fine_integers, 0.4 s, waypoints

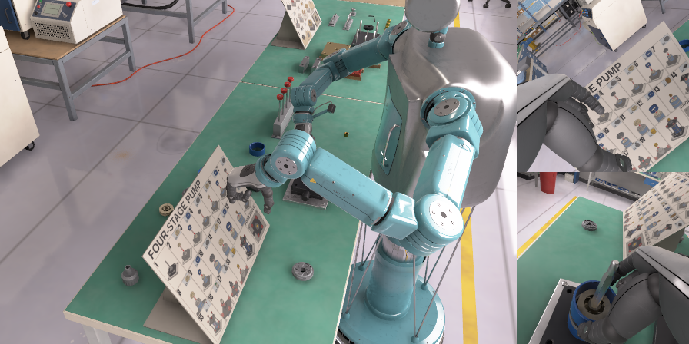R 338 -37 895, -34 18 -92, 47 88 0, 34, tips 15 13 124, 15 79 125, 6 45 62. L 506 386 1108, -4 -13 -99, -94 34 -1, 45, tips 16 -6 124, 15 -88 126, 6 -43 74. Base. Camera 456 1137 1783, 3 -79 -62, -100 -4 0
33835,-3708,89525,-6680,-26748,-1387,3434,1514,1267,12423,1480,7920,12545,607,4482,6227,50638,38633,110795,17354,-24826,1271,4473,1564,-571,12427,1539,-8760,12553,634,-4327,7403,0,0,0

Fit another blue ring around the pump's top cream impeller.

33886,-3790,88962,-6681,-26749,-1389,1915,1622,2952,12218,1638,6289,12333,607,4484,6218,50625,38618,110779,17355,-24826,1270,4471,1565,-511,12428,1543,-8771,12551,636,-4337,7395,-20,-16,1
